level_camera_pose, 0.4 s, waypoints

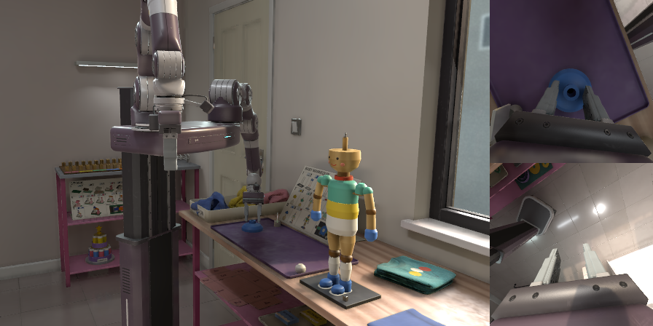R -172 158 1016, 0 100 0, 19 0 -98, 45. L 42 554 1938, -3 91 -41, -100 0 8, 46. Base. Camera 606, 0 15 99, 100 -1 0
R457539504500600500519500402045 L510639735497591459400500508046 B500500500

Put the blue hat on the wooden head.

R457539504500600500520500402045 L510639734497591459400500509007
